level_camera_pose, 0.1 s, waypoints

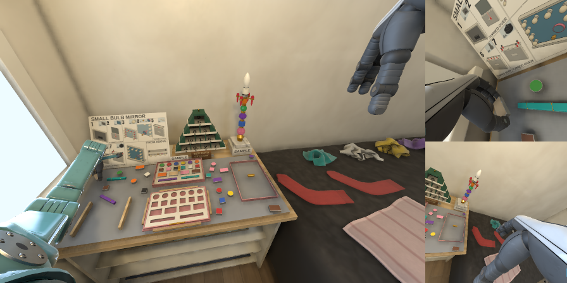R 234 63 231, 0 100 0, 49 0 87, 96, tips 15 -12 123, 21 106 124, 4 106 125. L -557 534 522, -16 98 -14, 74 3 -67, 42, tips 15 -18 124, 21 -74 125, 4 -75 125. Base. Head 29 33. Camera 1361, 0 54 84, 100 0 0
R558516308500600500549500587096t500500500i500500500m500500500 L361633381484598486574503433042t500500500i500500500m500500500 B500500500 E500500

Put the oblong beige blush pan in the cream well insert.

L372630366484598486574502433027t500487498i499510498m500506499
